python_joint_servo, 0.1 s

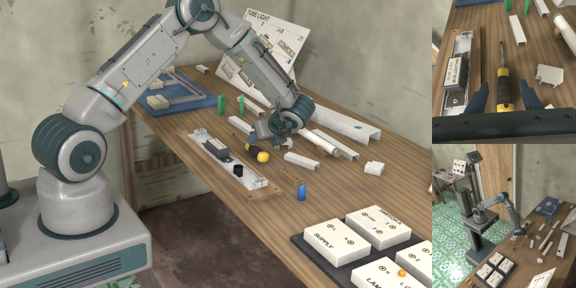R joints -14 49 -24 97 78 69 41, 618 143 914, 7 75 -66, 99 -10 -1, 52. Torso joints 536. Base. Camera -136 -902 1528, 45 78 -44, 87 -50 1
arm.servo_j([-0.248, 0.861, -0.412, 1.685, 1.358, 1.209, 0.721])
arm.gripper.move(0.052)
torso.move(0.536)
base.move(0.000, 0.000, 0.000)

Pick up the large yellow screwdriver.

arm.servo_j([-0.244, 0.882, -0.403, 1.684, 1.370, 1.199, 0.702])
